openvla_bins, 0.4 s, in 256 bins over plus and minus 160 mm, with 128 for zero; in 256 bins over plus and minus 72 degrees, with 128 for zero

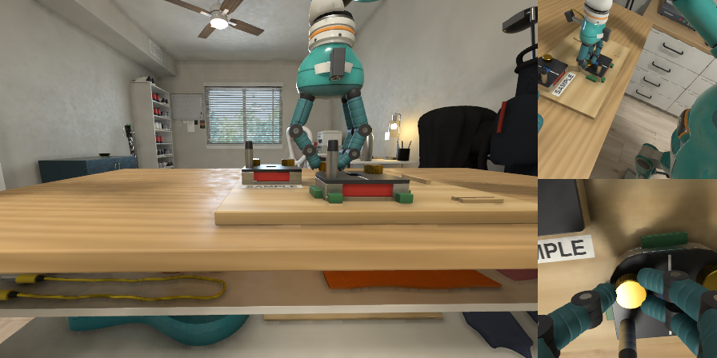R 85 -30 312, 0 99 17, 100 0 -4, 16, tips 0 -16 146, 12 16 147, -12 17 146. L -222 -260 124, 88 44 20, 27 -11 -96, 126, tips 0 75 145, 12 -74 147, -12 -74 147. Base. Camera 86, 0 -99 -17

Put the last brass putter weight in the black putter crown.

129 128 129 129 198 140 37 128 122 129 128 133 129 128 133 129 128 128 128 128 128 128 255 128 128 128 128 128 128 128 128 128 128 128 128
